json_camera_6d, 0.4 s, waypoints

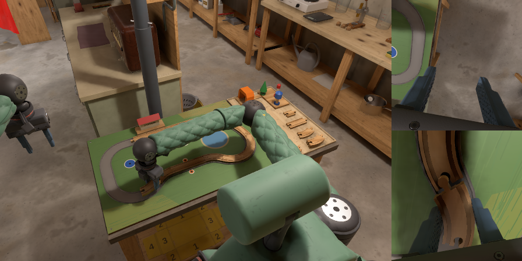R -181 221 1115, 2 73 68, 81 39 -44, 39. L -491 48 845, 2 73 68, -91 30 -30, 54. Base. Camera 965, -2 -73 -68
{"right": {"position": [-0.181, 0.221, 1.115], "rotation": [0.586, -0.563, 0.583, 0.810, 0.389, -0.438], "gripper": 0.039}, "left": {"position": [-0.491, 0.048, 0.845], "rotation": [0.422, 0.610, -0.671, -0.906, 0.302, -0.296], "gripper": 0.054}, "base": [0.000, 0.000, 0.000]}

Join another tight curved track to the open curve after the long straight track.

{"right": {"position": [-0.179, 0.224, 1.118], "rotation": [0.586, -0.564, 0.583, 0.810, 0.389, -0.439], "gripper": 0.025}, "left": {"position": [-0.491, 0.048, 0.845], "rotation": [0.422, 0.610, -0.671, -0.906, 0.302, -0.296], "gripper": 0.054}, "base": [0.000, 0.000, 0.000]}
